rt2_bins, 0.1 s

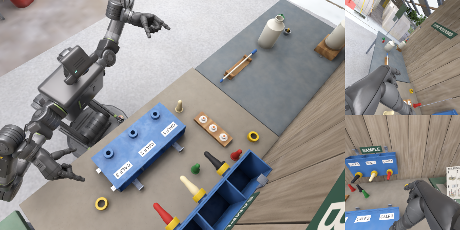R 438 -322 354, 38 52 -77, 81 -59 0, 72, tips 15 -12 123, 15 106 124, 6 44 75, -10 40 67, -21 39 60. L 380 333 412, 92 -35 -19, -31 -93 20, 72, tips 15 12 123, 16 -105 124, 6 -43 74, -10 -40 66, -22 -39 60. Base. Camera 798 -343 1150, -19 41 -89, 87 49 4

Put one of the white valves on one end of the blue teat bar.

0 128 128 128 128 128 128 65 128 128 128 128 128 128 128 128 128 128 128 128 128 128 128 132 135 126 124 130 127 65 128 128 128 128 128 128 128 128 128 128 128 128 128 128 128 128 128 128
